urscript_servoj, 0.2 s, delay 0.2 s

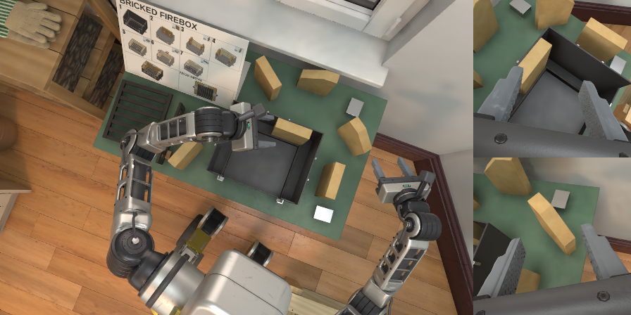R joints 47 27 -20 89 -125 79 -15, 610 -171 273, 57 48 -67, 65 -76 0, 60. L joints 46 39 -23 117 -110 90 0, 478 141 322, 45 -53 -72, -76 -64 0, 60. Torso joints 393. Base. Camera 307 110 1184, 7 7 -100, 60 -80 -1
servoj([0.8278, 0.4632, -0.3547, 1.5597, -2.1823, 1.3793, -0.2637]) # right
rq_move(116) # right
servoj([0.8097, 0.6767, -0.3933, 2.0481, -1.9231, 1.5666, 0.0057]) # left
rq_move(116) # left
set_torso([0.393])
set_base([0.000, 0.000, 0.0000])

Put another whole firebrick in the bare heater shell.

servoj([0.8296, 0.4617, -0.3561, 1.5582, -2.1841, 1.3788, -0.2628]) # right
servoj([0.8083, 0.6799, -0.3902, 2.0482, -1.9199, 1.5665, 0.0034]) # left
set_base([0.000, 0.000, 0.2143])
